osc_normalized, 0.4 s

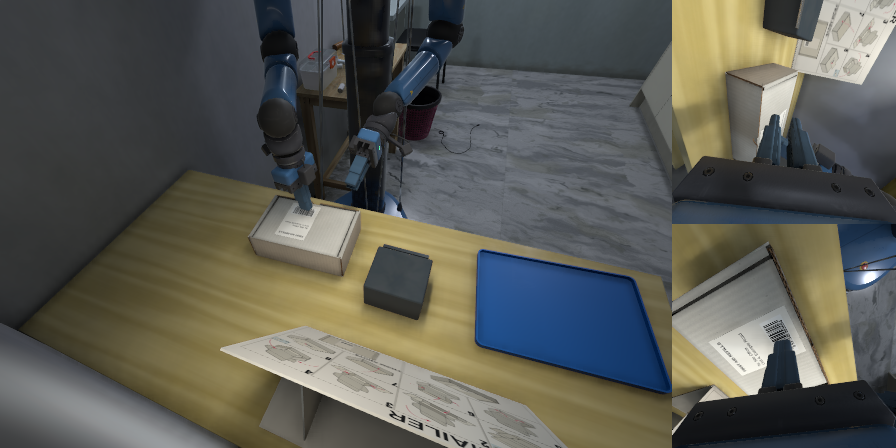R 537 15 100, 5 13 -99, -97 26 -1, 0. L 469 117 132, 89 -17 -41, 42 0 91, 14. Base. Camera 1019 301 635, -61 -27 -75, -32 94 -7

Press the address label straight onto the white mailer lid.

[-0.068, -0.396, 0.271, 0.006, 0.005, -0.002, -0.07, -0.101, 0.132, 0.100, 0.000, 0.000, 0.000, -0.27, 0.000, 0.000, 0.000]
